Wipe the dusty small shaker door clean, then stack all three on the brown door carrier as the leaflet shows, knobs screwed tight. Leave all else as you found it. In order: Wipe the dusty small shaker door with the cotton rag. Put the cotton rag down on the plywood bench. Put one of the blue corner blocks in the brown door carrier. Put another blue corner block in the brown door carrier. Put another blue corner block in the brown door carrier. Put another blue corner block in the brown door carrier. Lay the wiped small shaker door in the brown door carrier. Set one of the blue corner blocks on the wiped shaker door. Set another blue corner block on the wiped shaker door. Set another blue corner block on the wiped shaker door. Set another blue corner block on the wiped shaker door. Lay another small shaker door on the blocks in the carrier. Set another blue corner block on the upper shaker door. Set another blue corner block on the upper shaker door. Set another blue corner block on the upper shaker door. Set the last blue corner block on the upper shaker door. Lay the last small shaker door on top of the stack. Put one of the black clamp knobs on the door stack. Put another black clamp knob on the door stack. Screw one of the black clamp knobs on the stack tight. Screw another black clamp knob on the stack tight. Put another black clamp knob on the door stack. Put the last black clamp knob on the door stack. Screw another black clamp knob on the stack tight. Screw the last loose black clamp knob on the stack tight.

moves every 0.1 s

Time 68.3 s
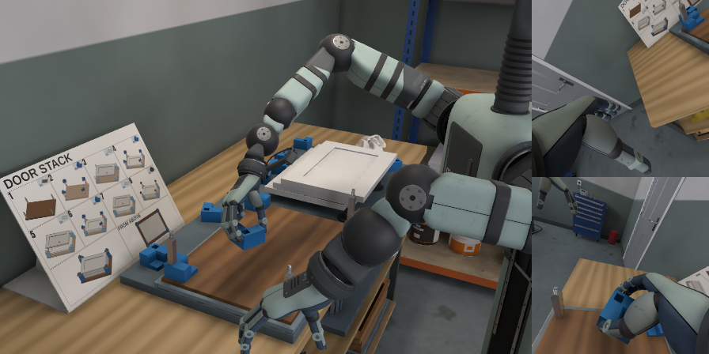C523 R501631486533587463425500434047t512509604i519568605m505568605r491536547e544556570 L512620396500600501600500497081t513510603i518411604m503411605r489410602e601566377

R544491459500470500500
R536492467499476500500
R526494476499483500500
R515497488500490499500
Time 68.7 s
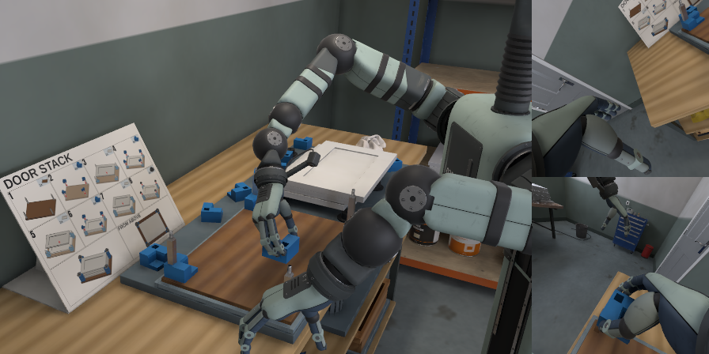C523 R517628472544587476454499411047t512509604i519568605m505568605r491536547e542555559 L512620396500600501600500497081t513510603i518411604m503411605r489410602e601566377

R506498497t500525496i500488499r500501499
hold
R501499501
hold
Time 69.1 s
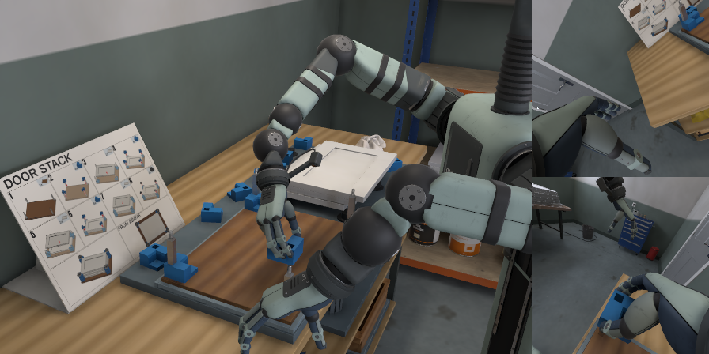C523 R518628471545586478457500410047t510509604i520568605m505568605r491537547e542555558 L512620396500600500600500497081t513510603i518411604m503411605r489410602e601566377

hold
R503506501500501500500t503525495
R505513502500502500500
R505516503
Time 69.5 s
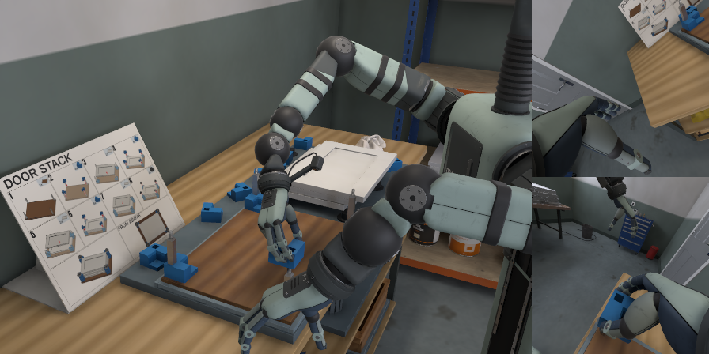C523 R519630471545586478456500410047t510509604i520568605m505568605r491537546e542556558 L512620396500600501600500497081t513510603i518411604m503411605r489410602e601566377

R502516502
R501515501e495513498
R501514501e495512498
R501511502501500500500e497508498
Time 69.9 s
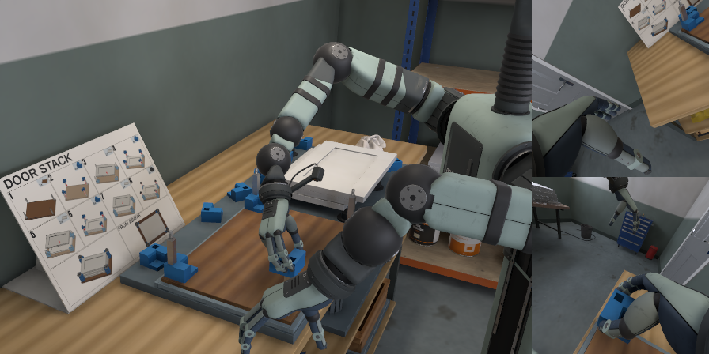C523 R519635471544586476455499411047t512509604i520568605m505568605r491536546e540559558 L512619396500600501600500497081t513510603i518411604m503411605r489410602e601566377

hold
hold
hold
R502497502
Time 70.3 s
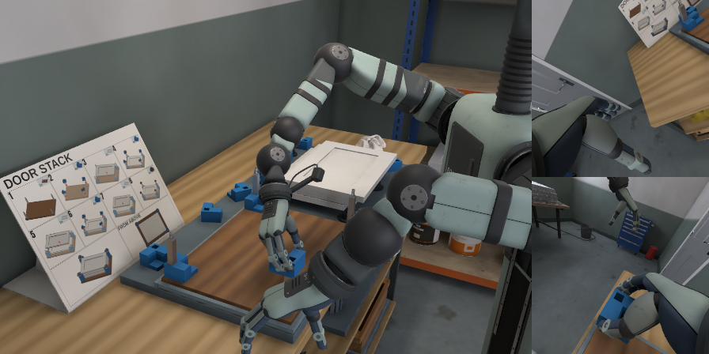C523 R519635471544587477456499410047t513509604i521568605m505568605r491536546e540560558 L512620396500600501600500497081t513510603i518411604m503411605r489410602e601566378

R502485502
R502476501t502524496
R503475501
R503484502
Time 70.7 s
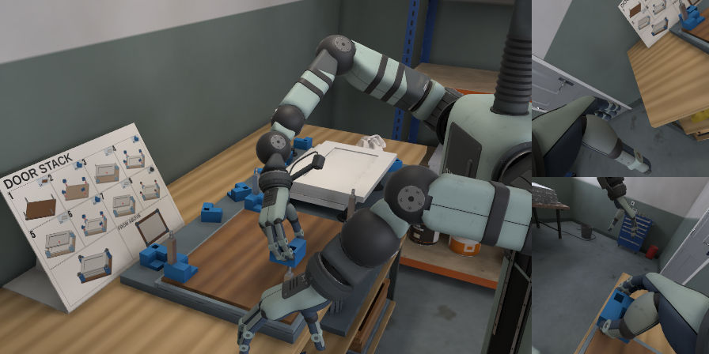C523 R519629471545587478455500410047t512509604i520568606m505568605r491537546e542555559 L512620396500600501600500497081t513510603i518411604m503411605r489410602e601566377

hold
hold
hold
hold
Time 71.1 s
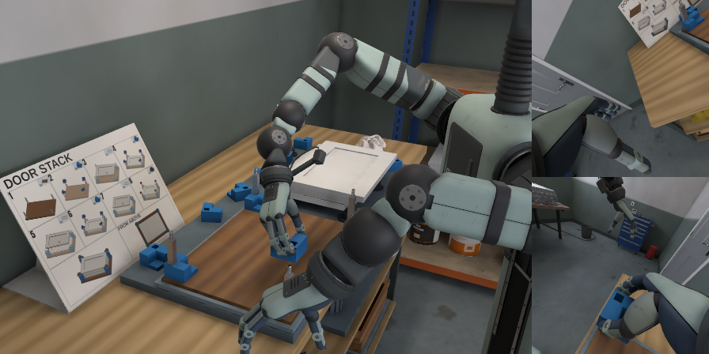C523 R519627471545587478455500411047t513509604i520568606m505568605r491537546e543554559 L512620396500600501600500497081t513510603i518411604m503411605r489410602e601566377

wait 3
R501500501
hold
hold
R501506502501500501500
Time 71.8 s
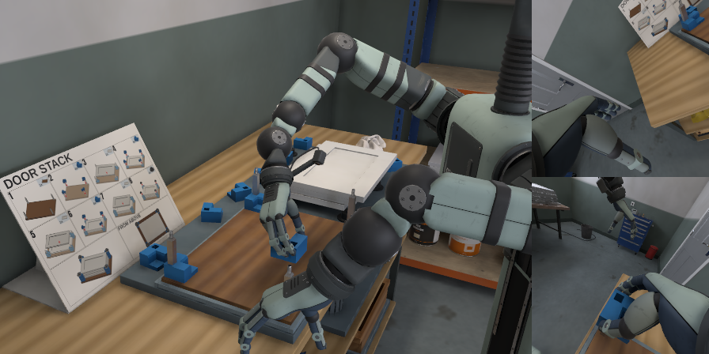C523 R519627471545587478455500410047t513509604i520568606m505568605r491537546e543554559 L512620396500600501600500497081t513510603i518411604m503411605r489410602e601566377

R501512502501499502500
R501514501501499501500
R500513500
R500513501
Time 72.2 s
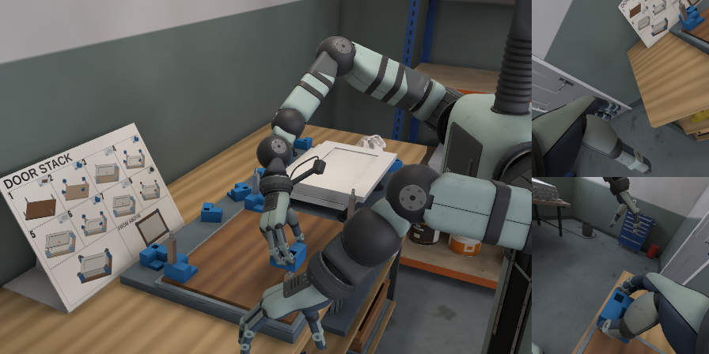C523 R519632471544587480456501410047t513509604i520568606m505568605r491537546e542556557 L512620396500600501600500497081t513510603i518411604m503411605r489410602e601566377

R501513501
R501511501
R501510501
R503507501
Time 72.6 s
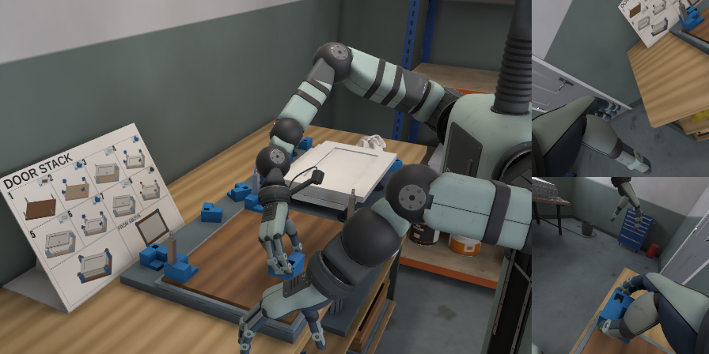C523 R519638471544588479456501410047t512509604i520568606m505568605r491537546e540559557 L512620396500600501600500497081t513510603i518411604m503411605r489410602e601566377

hold
Rt504525496
hold
R502502501
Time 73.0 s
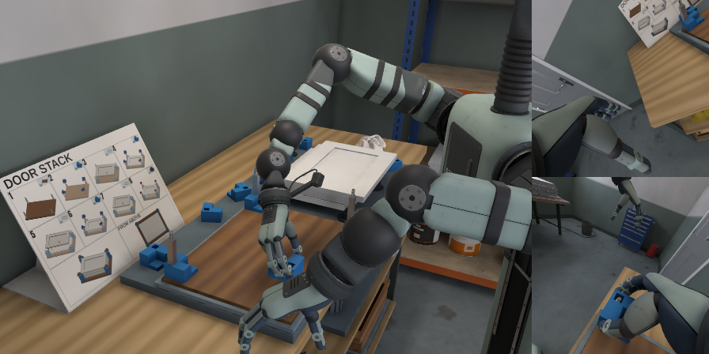C523 R519639471544588479456501410047t513509604i520568606m505568605r491537546e540560557 L512620396500600501600500497081t513510603i518411604m503411605r489410602e601566377

R502514501
R503527501
R503534501
R503537501
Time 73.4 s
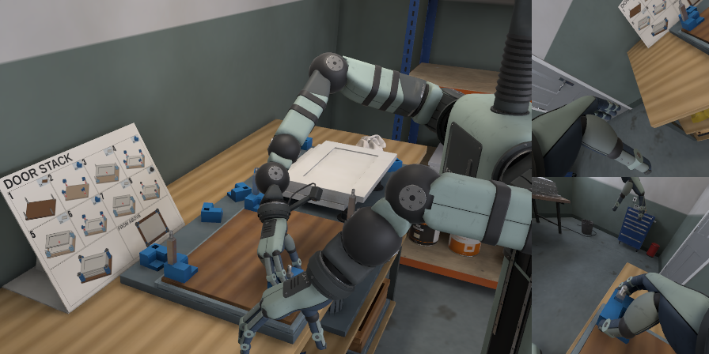C523 R519648471544588479456501410047t513509604i520568606m505568605r491537546e538566555 L512620396500600501600500497081t513510603i518411604m503411605r489410602e601566377

R503531500
R503524501t502518498i499490499m500491499
R503514501t500506500i500497500m500497500
Rt500499500i500501500m500501500
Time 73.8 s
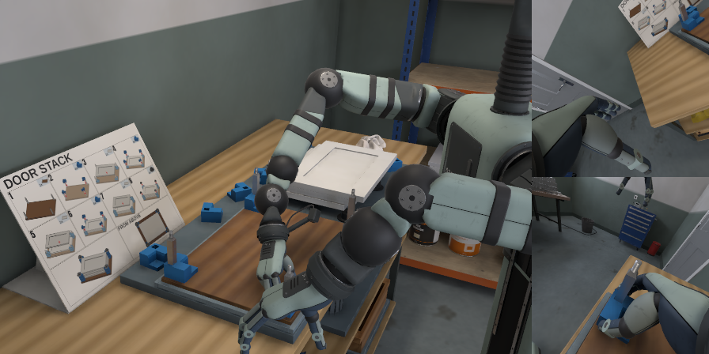C523 R519659471544587479456501410048t513508605i520568606m505569605r491537546e537573553 L512620396500600501600500497081t513510603i518411604m503411605r489410602e602566377

hold
Rt501500500i500501500m500501500
Rt501499500i500501500
Rt501497500i500503500m500503500
Rt500493500i500507500m500507500r500498502
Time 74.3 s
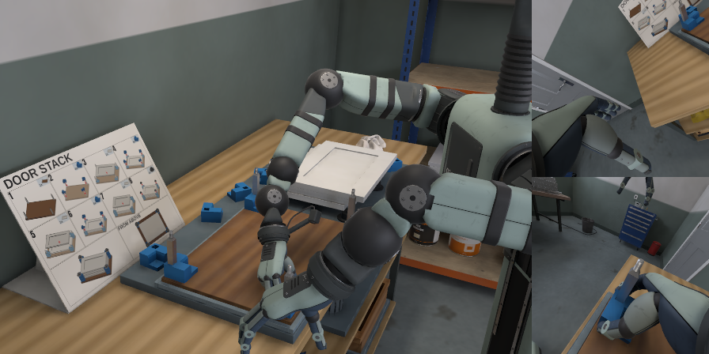C523 R519659471544587479456501410052t513506605i520571606m505571605r491537546e537573553 L512620396500600501600500497081t513510603i518411604m503411605r489410602e601566377

Rt500494500m500508500r500499503
Rt499497500m500504500r500498508
Ri500501500
Rt500501500m500499500
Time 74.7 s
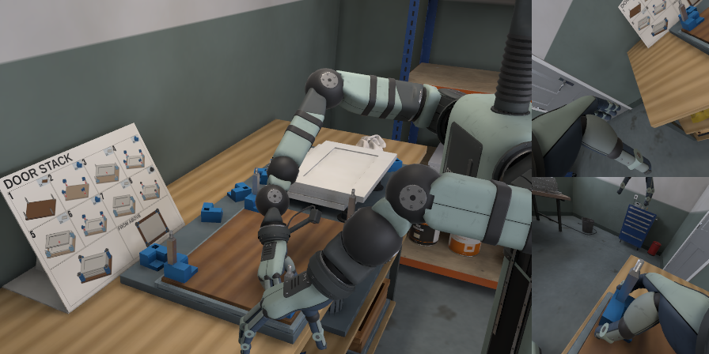C523 R520659471544587479456501410064t513501605i520577606m505578605r491534552e537573553 L512620396500600501600500497081t513510603i518411604m503411605r489410602e601566377

Rt500501500r500500506
Rr500500506
hold
Rr501500503
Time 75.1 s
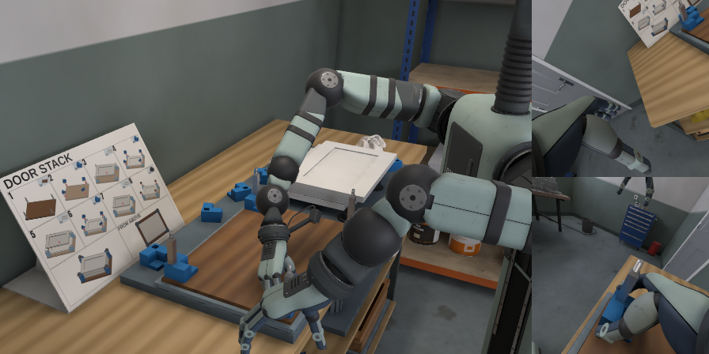C523 R519658471544588479456501410063t513502605i520577606m505577605r491533559e537573553 L512620396500600501600500497081t513510603i518411604m503411605r489410602e601566377

Rr501500503
R501497501t500498500i500502500m500502500
R501483501
R501465501r500500497e504480506
R501448501r500500496e508470510
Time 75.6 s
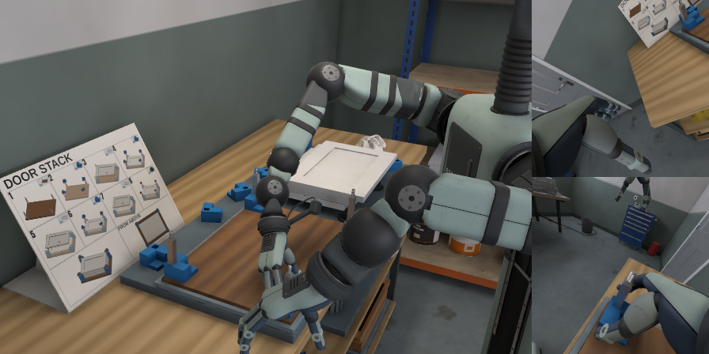C523 R519651471544587479456501410066t513500605i520579606m505579605r492533561e538568554 L512620396500600501600500497081t513510603i518411604m503411605r489410602e601566377

R501439504500501500500r499500495e512464512
R501439514500503500500e516463520
R500446528500505500500
R498463545500508500500
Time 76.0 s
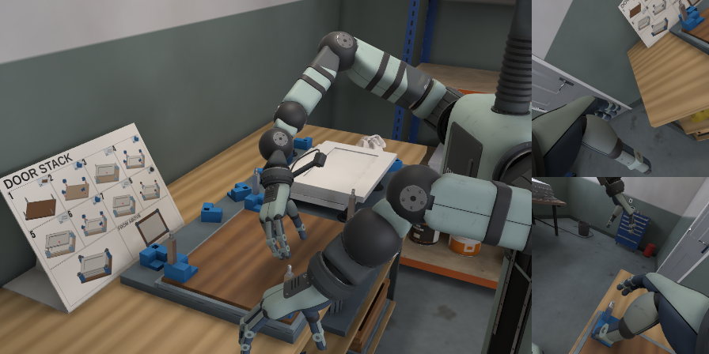C523 R519627477542588478452501412067t513500605i520579606m505579605r491533556e544552564 L512620396500600501600500497081t513510603i518411604m503411605r489410602e601566377

R496480558500510500500
R496494564499511499500
R496501565499512499500
R496504565500512500500
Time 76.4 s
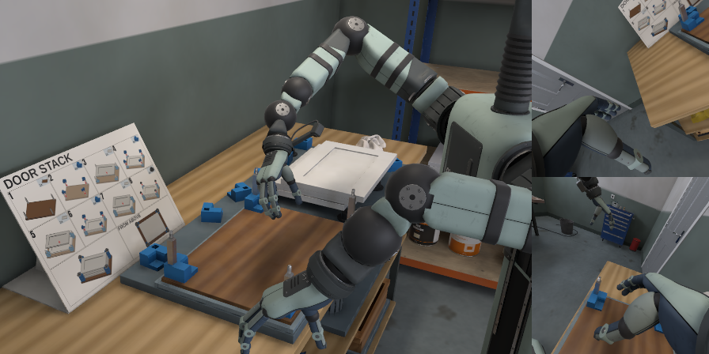C523 R516622502539587470438500422067t513500605i520579606m505579605r491533556e554548585 L512620396500600501600500497081t513510603i518411604m503411605r489410602e601566377

R496504565500512500500e528508543
R497504565500512500500e529511540
R497504566500512500500e531511536
R497504566500512500500e531512531
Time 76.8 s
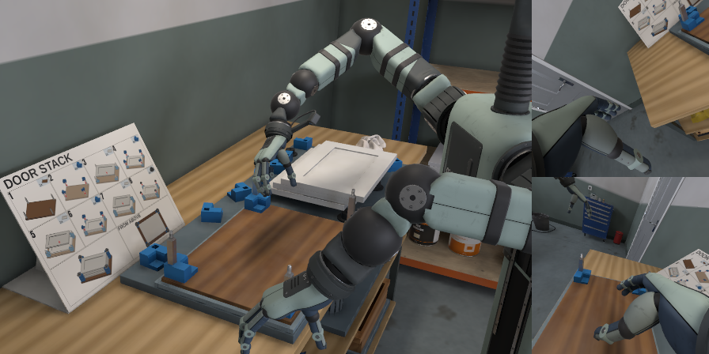C523 R513624530532587463425500434067t513500605i520579606m505579605r491533556e567552604 L512620396500600501600500497081t513510603i518411604m503411605r489410602e601566377

R497504564500512499500e530513527
R496504565500512499500e528514524
R496504564500512500500e527514520
R497504564500512500500e525515517
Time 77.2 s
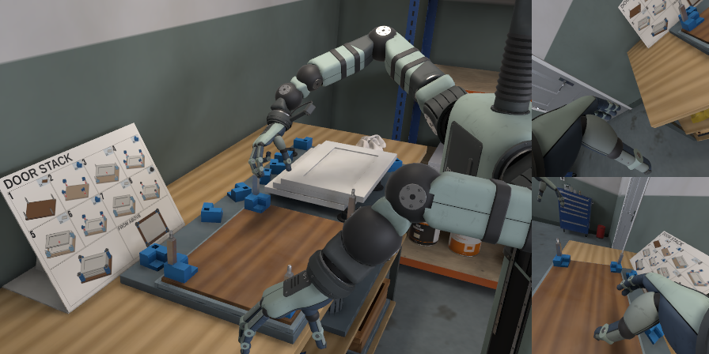C523 R509626557525587457414500449067t513500605i520579606m505579605r491533556e580558616 L512620396500600501600500497081t513510603i518411604m503411605r489410602e601566377

R497504564501512500500
R497504565501512500500
R497504564500512500500
R497503563500512500500
